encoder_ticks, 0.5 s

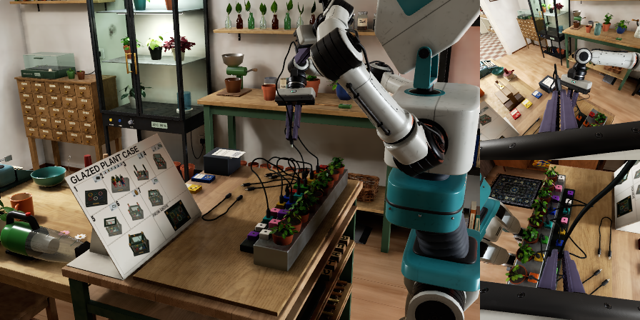R joints 100 47 -88 84 127 -84 -55, 491 -151 228, -11 56 -82, 99 8 -8, 11. L joints 146 30 -95 105 -71 52 43, 434 -63 500, 58 -60 -55, -71 -71 2, 4. Torso joints 404. Base. Camera -57 1386 721, 41 -85 -33, -90 -43 -3
3182,2586,1050,2999,3488,1087,1421,11,3704,2384,971,3242,1235,2642,2536,4,404,0,0,2048

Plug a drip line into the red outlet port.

3078,2617,1010,3074,3420,1253,1366,0,3717,2385,815,3460,860,2561,3015,0,403,0,0,2048
